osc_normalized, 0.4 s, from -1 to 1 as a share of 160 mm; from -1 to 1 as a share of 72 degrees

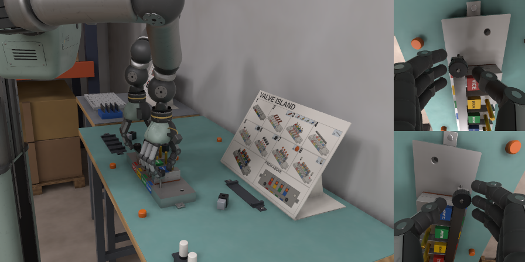R 398 -142 94, 0 0 -100, -83 -56 0, 35, tips 0 -27 145, 23 25 146, 0 25 147, -23 25 146. L 316 73 94, 0 1 -100, 98 21 0, 35, tips 0 27 145, 23 -25 147, 0 -25 147, -23 -25 147. Base. Camera 399 -1098 534, 10 94 -32, 100 -9 4

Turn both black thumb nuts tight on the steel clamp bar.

[-0.005, -0.002, -0.013, 0.000, 0.001, 0.266, 0.46, 0.000, 0.000, 0.000, 0.000, 0.000, 0.000, 0.000, 0.000, 0.000, 0.000, 0.000, 0.000, -0.001, 0.005, -0.004, -0.003, -0.002, 0.572, 0.45, 0.000, 0.000, 0.000, 0.000, 0.000, 0.000, 0.000, 0.000, 0.000, 0.000, 0.000, 0.000, 0.000, 0.000, 0.000]
